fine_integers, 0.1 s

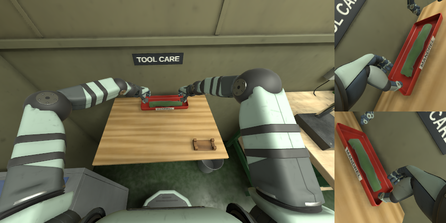R 677 -113 109, 11 3 -99, 92 38 12, 45, tips 13 11 104, 17 68 106, 3 68 105, -11 68 102. L 674 118 112, 12 -3 -99, -92 37 -12, 46, tips 13 -10 105, 18 -68 105, 3 -69 105, -10 -68 102. Base. Camera 134 -1 626, 64 -2 -77, -3 -100 0
67695,-11285,10935,16991,25450,1322,4496,1285,1084,10436,1742,6842,10563,320,6837,10495,-1080,6848,10241,67439,11792,11181,-17151,25344,-1420,4554,1267,-1021,10457,1787,-6802,10548,323,-6867,10541,-1034,-6823,10216,0,0,0

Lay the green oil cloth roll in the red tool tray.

65995,-13084,12157,16600,25719,1571,4503,1300,1079,10433,1737,6835,10565,319,6897,10529,-1077,6867,10243,65764,13847,12402,-16748,25566,-1676,4536,1288,-1044,10458,1806,-6860,10553,390,-6893,10561,-1031,-6842,10218,-9,-23,-1
